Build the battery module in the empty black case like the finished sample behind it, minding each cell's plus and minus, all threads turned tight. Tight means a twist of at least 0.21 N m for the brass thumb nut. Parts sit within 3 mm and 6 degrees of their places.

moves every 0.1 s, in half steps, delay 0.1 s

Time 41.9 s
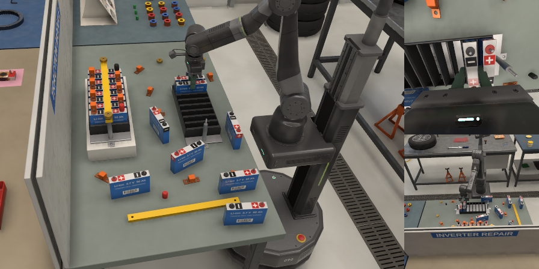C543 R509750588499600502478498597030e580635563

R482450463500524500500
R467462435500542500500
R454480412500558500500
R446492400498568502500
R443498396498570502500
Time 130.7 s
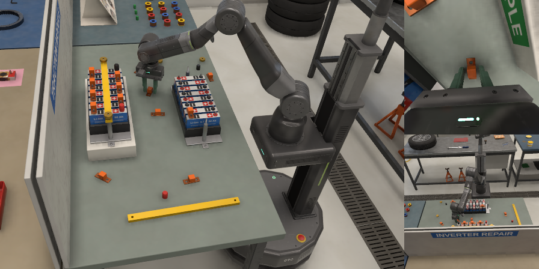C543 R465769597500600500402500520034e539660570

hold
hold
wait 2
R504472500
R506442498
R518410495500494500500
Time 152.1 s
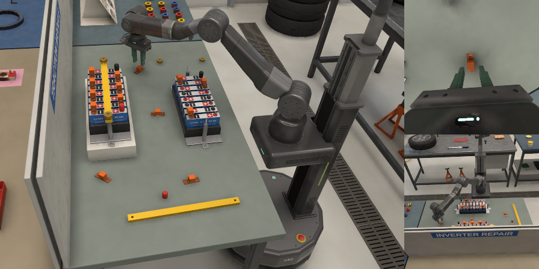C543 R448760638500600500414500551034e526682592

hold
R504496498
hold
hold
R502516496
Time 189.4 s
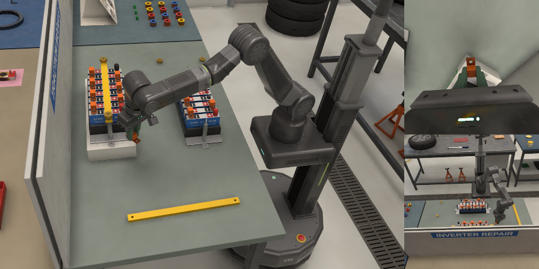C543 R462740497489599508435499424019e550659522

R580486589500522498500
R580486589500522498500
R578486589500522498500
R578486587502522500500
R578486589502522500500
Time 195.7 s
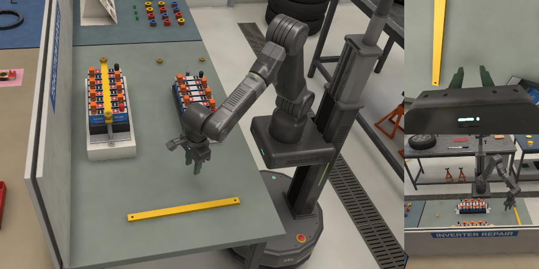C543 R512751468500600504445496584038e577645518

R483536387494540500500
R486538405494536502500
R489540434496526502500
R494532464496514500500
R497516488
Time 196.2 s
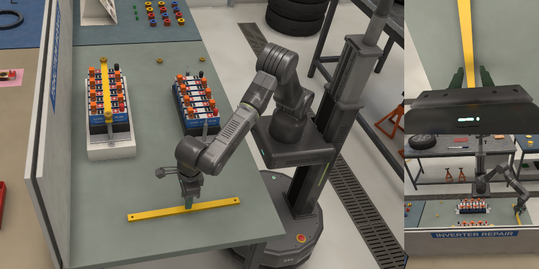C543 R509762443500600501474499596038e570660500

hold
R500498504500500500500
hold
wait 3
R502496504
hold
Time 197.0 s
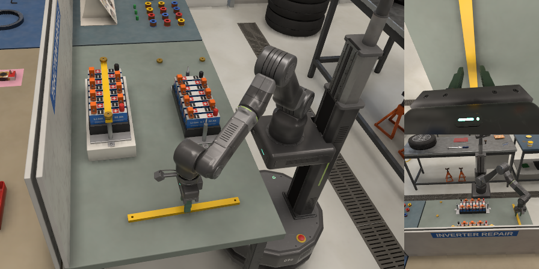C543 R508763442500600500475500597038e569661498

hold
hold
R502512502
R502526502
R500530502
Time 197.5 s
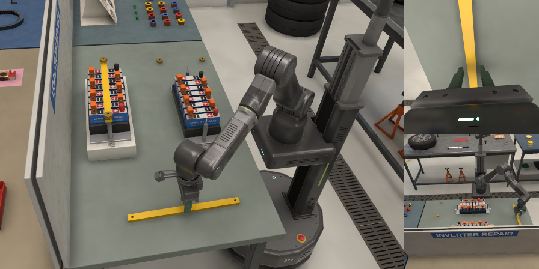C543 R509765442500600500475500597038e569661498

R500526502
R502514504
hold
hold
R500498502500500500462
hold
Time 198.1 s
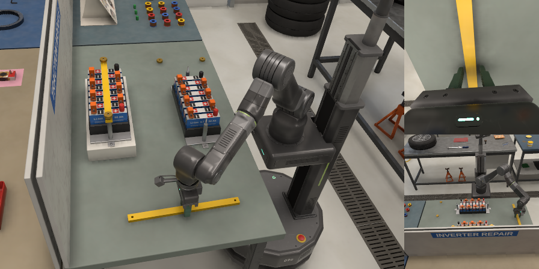C543 R509769443500600500475500597038e567663497

hold
R502500502
hold
hold
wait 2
R502472502
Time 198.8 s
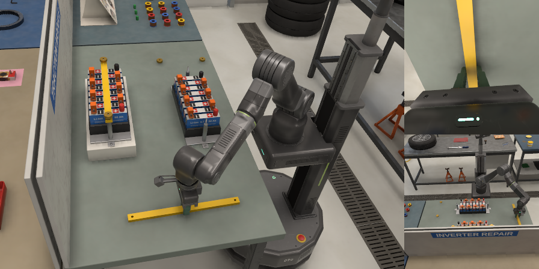C543 R508769443500600500475500597023e567664497

R502442506
R503410520498494502500
R504396538500486500500
R505396562500478500500
R504412584500472500500
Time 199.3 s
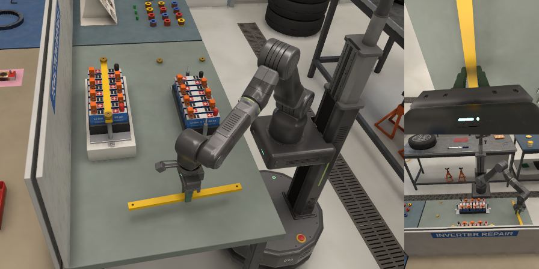C543 R509753447500600500470500595023e571656504

R506430602500466500500
R507446612500460500500
R507462620502458500500
R507474624502458500500
R510482626502456500500
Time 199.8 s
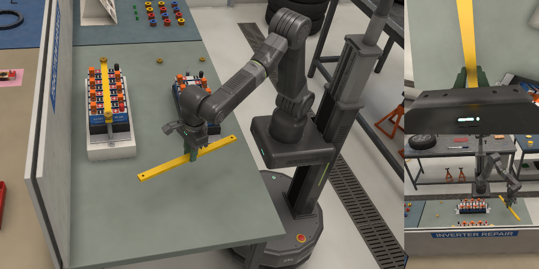C543 R510735474500600499440500580023e580642524

R510486626500456500500
R508488626500456500500
R508490628502456500500
R508492626502456502500
R508490626502456502500
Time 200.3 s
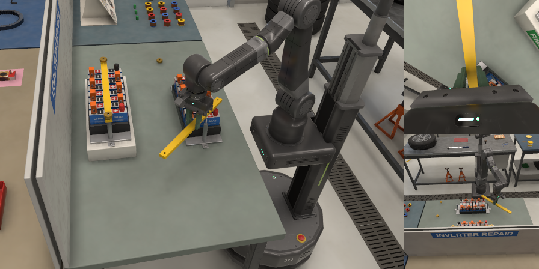C543 R512732508500600499412500548023e588634543

R508490626502456500500
R508490626502458500500
R506492626500458500500
R508494626500456500500
R505502624502456500500
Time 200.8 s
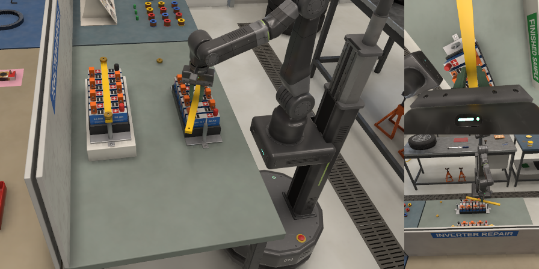C543 R513730542500600499400500509023e596632554

R505514614502460500500
R504532580502472500500
R502542544502486500500
R501528518502494500500
hold
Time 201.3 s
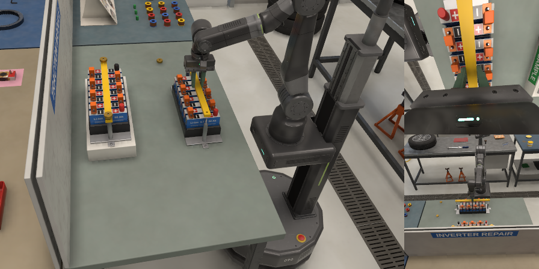C543 R515736566500600499402500479023e595632558

hold
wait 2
R502500498
R500500496
hold
hold
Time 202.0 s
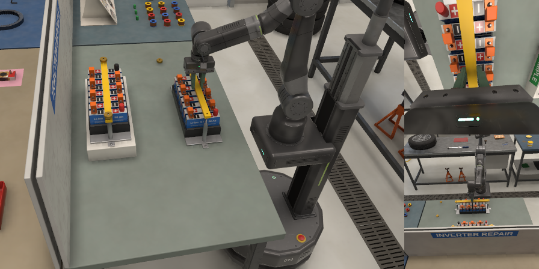C543 R514737567500600500403500478023e594632558

R502500500
hold
hold
R502504500
R502512500502500502500
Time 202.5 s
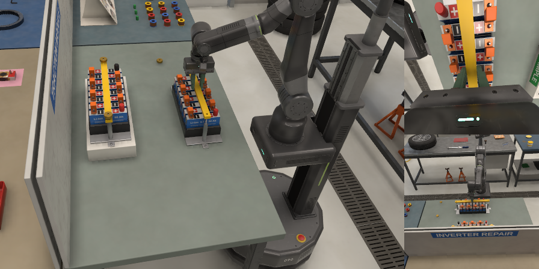C543 R514737566500600500403500478023e594632558

R502516500
R502518500
R502522500
R502522500
R500522500
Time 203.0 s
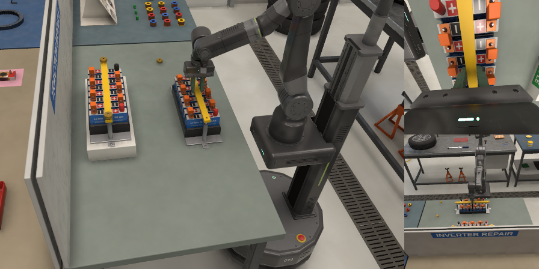C543 R515742566500600501403500478023e592632558

R500520500
R502512500
hold
R502502500
hold
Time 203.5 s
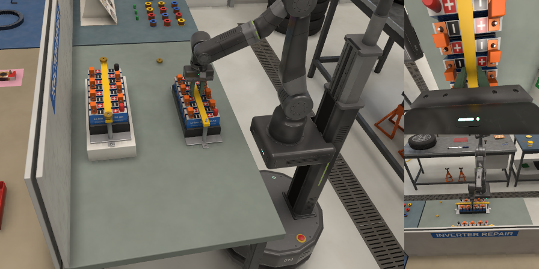C543 R514746566499600500403499478023e589633558

R502502500500500500510
R502502500500500500509
hold
hold
hold
hold
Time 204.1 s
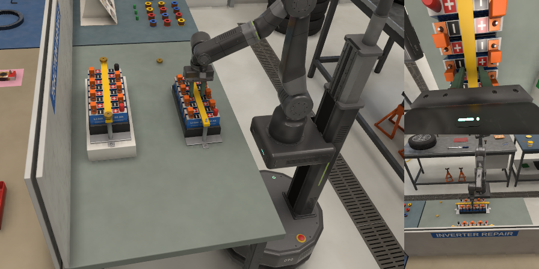C543 R515747566500600500403500478032e589633557

R500494500
R500474502
R496452510500500500511
R482444541
R465450576
R452472600500498500500
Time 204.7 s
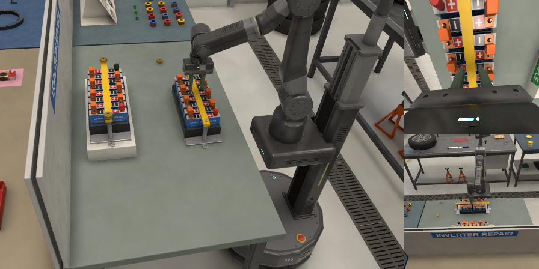C543 R513738570499600500403499478040e592632559

R449492608
R447504612
R447508612
R447508612500498500500
R449508612
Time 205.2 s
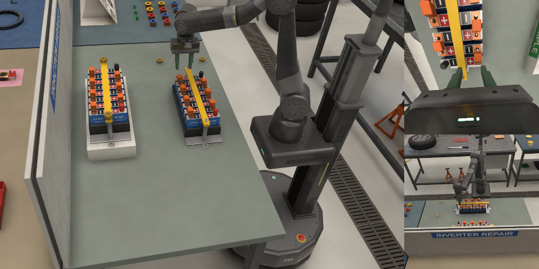C543 R498735600500600500403500477043e576637567

R449508612
R449508612
R449512612502498500500
R449518610
R451530606
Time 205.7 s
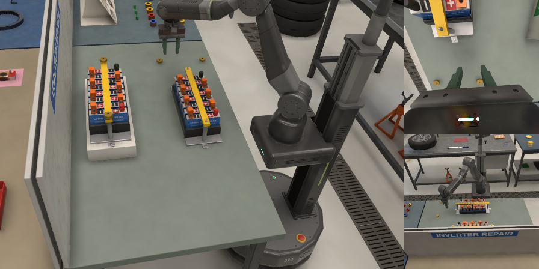C543 R484738631500600500403500475043e557649583

R454544600
R462566584500498502500
R471582565
R484578537
R495562512
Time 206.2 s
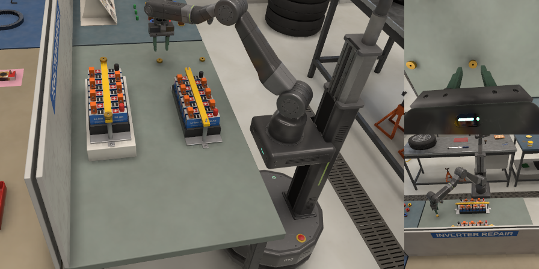C543 R472753656500600499403500474043e540669600

R500532500
hold
R502498498
hold
hold
hold
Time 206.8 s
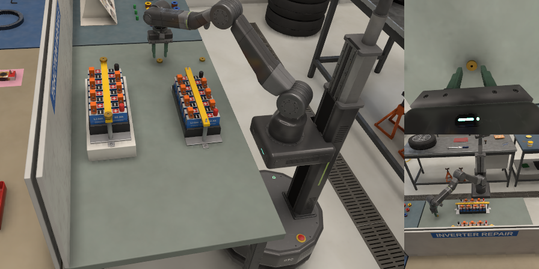C543 R470762658500600500403500474043e538673602

R502496498
hold
R502496498
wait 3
R504512496
R504526496502500500500
R502532498
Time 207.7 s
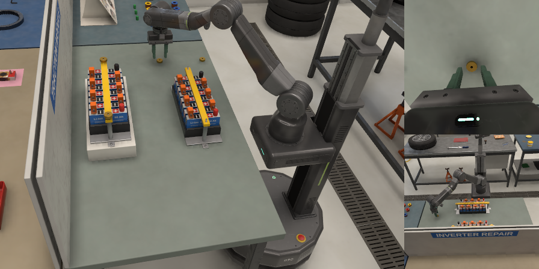C543 R471764658500600500403500474043e538673602

R502528498
R502516498
R502504498
hold
R502498500500500500460
R502498500500500500460
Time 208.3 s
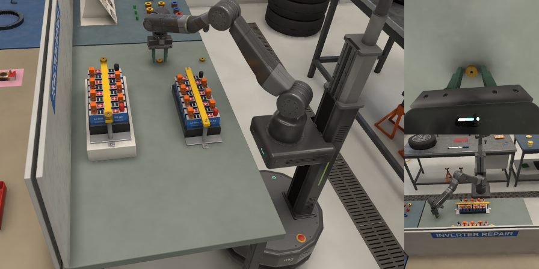C543 R470769657500600500403500474043e536674602

R502498498500500500460
R502498498500500500471
hold
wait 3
R504474498
R506446494500498500500
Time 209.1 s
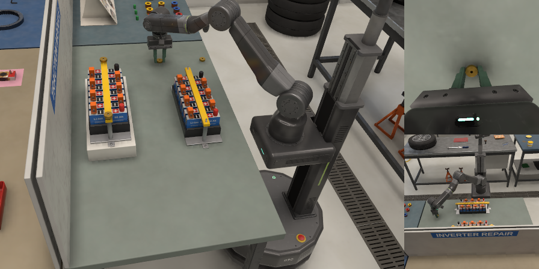C543 R470769657500600500403500474029e536675602

R517420477500490502500
R530410457500482500500
R547416436500474500500
R557432421500466500500
R562446411500462500500
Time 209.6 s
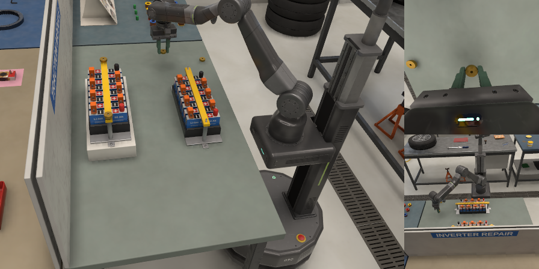C543 R477750649500600500407500462029e546661595

R566456405500460498500
R566462403500458498500
R566466405498458500500
R566470407498460500500
R564474411500462498500
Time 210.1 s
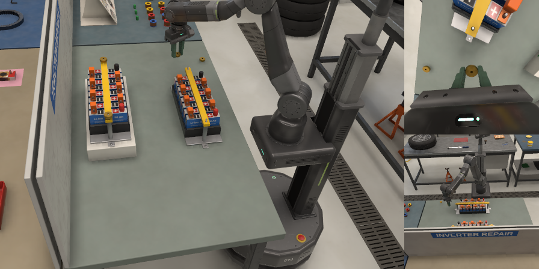C543 R494738624499600500428500430029e566643578

R549490430500470500500
R532506455498480500500
R515508479
R504502494
hold
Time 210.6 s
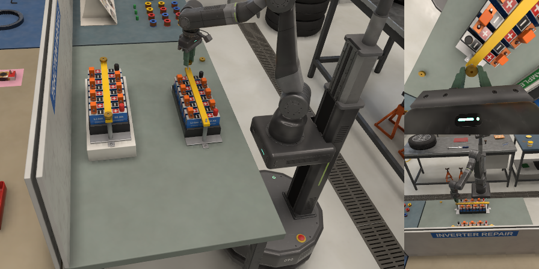C543 R505737608500600500447500415029e578636570

hold
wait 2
R502500498
hold
R502500500
hold
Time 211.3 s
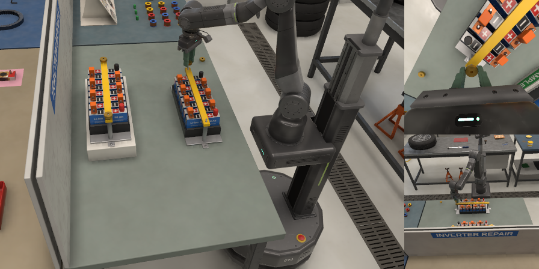C543 R505737608500600500447500415029e578636570

hold
hold
R500504498
R500510498502498500500
R502514498
R502514498
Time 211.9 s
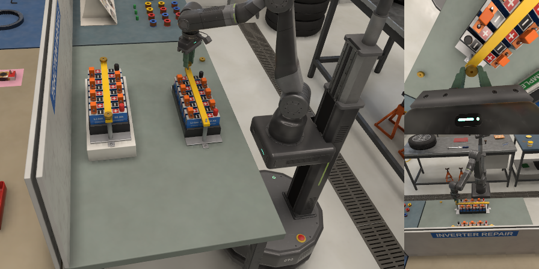C543 R505739608500600500447500415029e577637570

R502514500
R502516500
R502510500
hold
hold
R502504498500546500500
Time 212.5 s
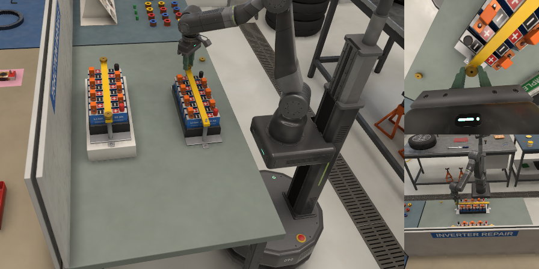C543 R505742608500600500447500415029e576637571

R502504498500592500500
R502504500500608500500
R502504500500610500500
R502504500500612500500
R502504500500612500500
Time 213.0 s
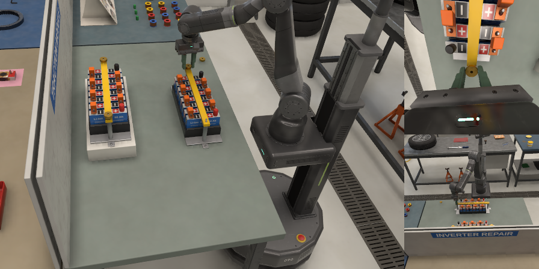C543 R505742608500600500404500473029e576637571

R502504500500610500500
R502504500502610502500
R502504500502610500500
R502504500500610500500
R502504500500612502500
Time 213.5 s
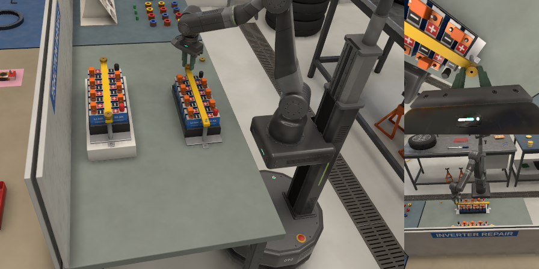C543 R505742608500600501427500569029e576637571

R502504500500612500500
R502504500500610500500
R502504500500610500500
R502504500500610500500
R502504498500612500500
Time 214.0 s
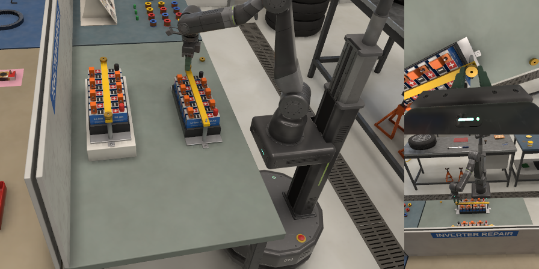C543 R505742608500600500522500598029e576637571

R502502498500612500500
R502502498500610500500
R502502500500610500500
R502502500500610500500
R502502500502610500500
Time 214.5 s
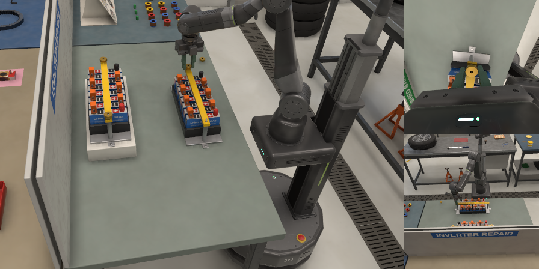C543 R505742608500600500595500531029e576637571

R502502498502612500500
R502502498500612500500
R502502498500610500500
R502502498500610500500
R502502498500610502500
